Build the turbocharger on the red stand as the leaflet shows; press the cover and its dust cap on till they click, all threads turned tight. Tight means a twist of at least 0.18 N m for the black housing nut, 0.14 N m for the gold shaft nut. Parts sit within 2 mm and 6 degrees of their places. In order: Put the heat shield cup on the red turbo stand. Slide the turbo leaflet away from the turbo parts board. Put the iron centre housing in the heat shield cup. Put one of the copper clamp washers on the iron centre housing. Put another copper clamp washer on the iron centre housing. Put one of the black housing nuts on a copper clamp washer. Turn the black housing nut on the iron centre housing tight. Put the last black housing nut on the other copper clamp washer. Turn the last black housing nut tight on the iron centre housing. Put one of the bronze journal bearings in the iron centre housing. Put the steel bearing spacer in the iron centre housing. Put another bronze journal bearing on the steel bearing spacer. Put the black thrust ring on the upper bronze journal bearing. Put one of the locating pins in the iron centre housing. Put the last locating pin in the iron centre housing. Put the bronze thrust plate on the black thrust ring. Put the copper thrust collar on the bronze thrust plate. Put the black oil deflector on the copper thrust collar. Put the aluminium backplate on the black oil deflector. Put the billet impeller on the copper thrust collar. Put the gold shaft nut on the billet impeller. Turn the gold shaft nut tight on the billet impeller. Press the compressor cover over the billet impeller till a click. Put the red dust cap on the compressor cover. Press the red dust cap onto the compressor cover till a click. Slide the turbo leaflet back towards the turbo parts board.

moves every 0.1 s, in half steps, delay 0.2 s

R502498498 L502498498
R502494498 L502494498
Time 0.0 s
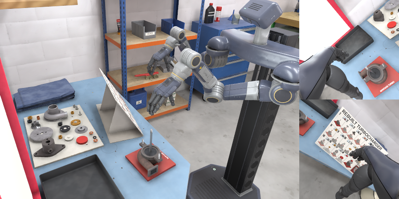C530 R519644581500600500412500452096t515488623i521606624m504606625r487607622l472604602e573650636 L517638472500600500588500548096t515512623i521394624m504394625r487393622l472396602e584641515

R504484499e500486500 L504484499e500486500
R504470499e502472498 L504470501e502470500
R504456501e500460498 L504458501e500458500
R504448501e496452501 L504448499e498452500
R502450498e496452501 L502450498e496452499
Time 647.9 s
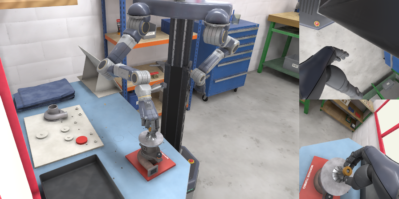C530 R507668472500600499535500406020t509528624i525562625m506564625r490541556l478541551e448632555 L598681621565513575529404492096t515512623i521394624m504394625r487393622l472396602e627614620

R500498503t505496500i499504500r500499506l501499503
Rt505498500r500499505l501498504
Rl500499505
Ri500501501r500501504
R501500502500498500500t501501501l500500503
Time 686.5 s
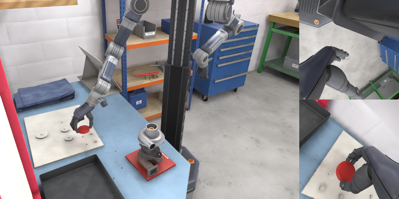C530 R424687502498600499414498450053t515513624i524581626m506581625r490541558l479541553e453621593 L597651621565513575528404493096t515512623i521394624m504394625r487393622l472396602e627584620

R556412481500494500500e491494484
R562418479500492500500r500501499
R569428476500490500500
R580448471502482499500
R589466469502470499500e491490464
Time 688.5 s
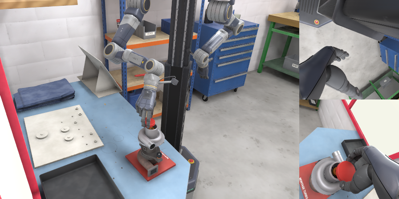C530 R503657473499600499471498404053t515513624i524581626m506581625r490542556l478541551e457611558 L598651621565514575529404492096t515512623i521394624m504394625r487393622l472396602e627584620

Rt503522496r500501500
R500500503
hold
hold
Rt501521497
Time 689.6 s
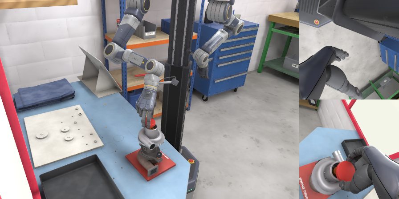C530 R505658473498600499471498404053t516513624i524581626m506581625r490543556l478541551e458610556 L598651621565514575529404493096t515512623i521394624m504394625r487393622l472396602e627584620

R509504498
R503506500t500522496
R500508503
R500508503
R500506503
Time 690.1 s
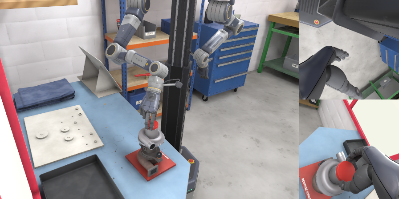C530 R507660472497600499471499404053t515513624i524581626m506581625r490543556l478541551e460610555 L598651621565514575529404492096t515512623i521394624m504394625r487393622l472396602e627584620

R500506503
R500508503
R500508503
R500506503
hold
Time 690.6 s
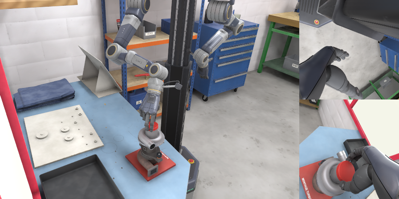C530 R507662472497600499471498404053t515513624i524581626m506581625r490543556l478541551e461611556 L598651621565514575529404492096t515512623i521394624m504394625r487393622l472396602e627584620

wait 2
Rt500511499i499494499m500495499
Rt499500500i500499500m500499500
Rt500499500i500502500m500501500
Rt500498500i500503500m500503500
Rt500497500i500504500m500504500
Rt500492500i500507500m500507500r500499502l500499501
Rt500494500i500505500m500505500r500500504l501497503
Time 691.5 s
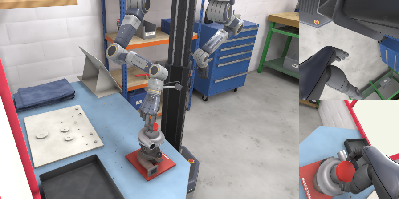C530 R507663472497600499471499404058t515511624i524584626m507584625r490543556l478541551e461611556 L598651621565514575529404492096t515512623i521394624m504394625r487393622l472396602e627584620

Rr500498506l501498505
Rr500499503
Rr500500502
Rr500500502l500501503
Rt500501500l500500504
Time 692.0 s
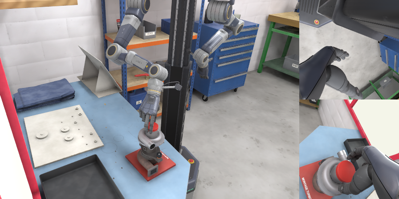C530 R507663472497600499471499404070t515504624i524589626m507589625r490541562l479539556e461611556 L598651621565514575529404492096t515512623i521394624m504394625r487393622l472396602e627584620

R501496502r500500502l500500503
R501492502r500500502
R500486500
R498480501r500499501
R500482503r500499501
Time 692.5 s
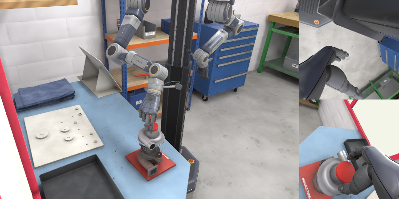C530 R507661472497600499471499404069t515505624i524589626m507589625r490541565l479539559e461611555 L598651621565514575529404492096t515512623i521394624m504394625r487393622l472396602e627584620

hold
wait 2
Rt500509500i499492500m500492500
Rt500513500i499489500m500488500
Rt500512500i500489500m500488500
Rt500501500i500500499m500499500
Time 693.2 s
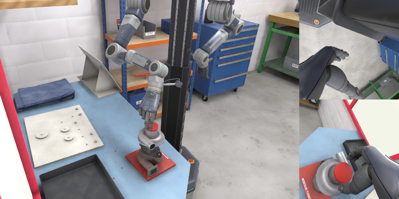C530 R507659472497600499471499404061t515509624i524585626m507585625r490540566l479539559e460610555 L598651621565514575529404492096t515512623i521394624m504394625r487393622l472396602e627584620

Rt500509499i500495499m500495499r500500499l500500499
Rt500501500i500496500m500496500r500500501l500500501
Rt500503500
Rt500504500m500498500r500500501l501500500
Rt501519496i499492499m499492498r500500498l501500498
